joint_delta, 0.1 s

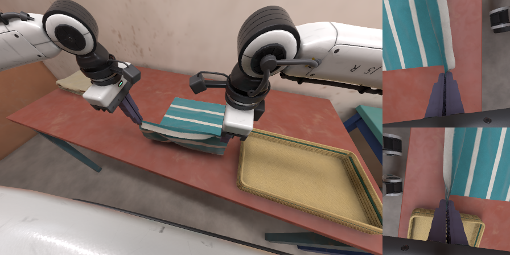R joints 101 21 -85 114 -86 95 6, 384 -38 979, 16 -1 -99, 98 -6 16, 3. L joints 103 64 -88 124 95 -93 -32, 400 256 978, 16 -1 -99, -99 6 -16, 2. Torso joints 326. Base. Head 12 50. Camera 145 16 1290, 63 13 -77, 21 -98 0

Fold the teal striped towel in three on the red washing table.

R472502498498528494498497 L480496490495525487500498 B500500500 E499500
